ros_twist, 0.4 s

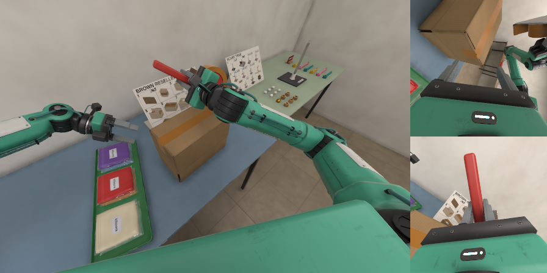R 612 -36 453, 86 51 0, 31 -52 79, 22. L 549 173 283, -8 -88 -48, -23 -45 87, 90. Base. Head -11 49. Camera 133 -14 698, 64 -13 -75, -20 -98 0

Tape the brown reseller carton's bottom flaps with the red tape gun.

right_twist: {linear: {x: 0.135, y: -0.243, z: -0.006}, angular: {x: -0.07, y: 0.29, z: -0.41}}
right_gripper: {position: 0.000}
left_twist: {linear: {x: -0.032, y: 0.032, z: -0.112}, angular: {x: 0.05, y: 1.27, z: 0.71}}
left_gripper: {position: 0.090}
cmd_vel: {linear: {x: 0.000, y: 0.000}, angular: {z: 0.000}}
head: {pan: 0.00, tilt: 0.00}
